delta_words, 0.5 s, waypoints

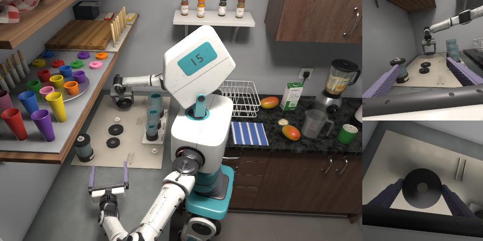R -374 1033 1435, -6 88 47, 99 0 13, 105. L -313 917 770, -19 0 98, 98 0 19, 128. Base. Camera 1105, 1 64 77, 100 -1 0

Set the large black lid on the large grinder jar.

R right 43 up 113 near 13 tipaway 0 close 4 L right 0 B500500500
